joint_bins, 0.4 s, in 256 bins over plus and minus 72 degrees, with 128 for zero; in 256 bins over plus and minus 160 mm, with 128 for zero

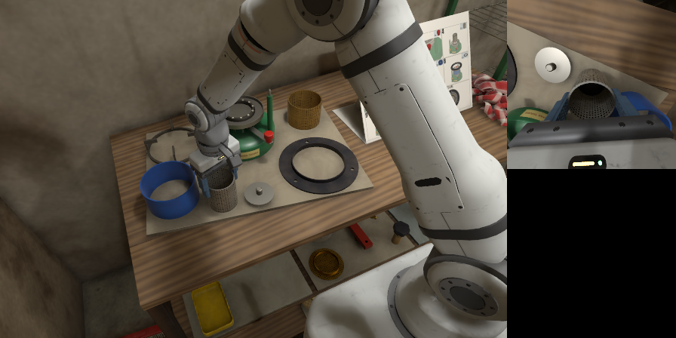R joints -28 34 108 0 37 10, 516 239 84, 1 0 -100, -31 95 0, 75. Torso joints 478. Base. Camera -30 349 697, 65 -24 -72, -39 -92 -5

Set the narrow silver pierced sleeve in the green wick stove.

128 122 127 128 135 128 150 128 128 128 128
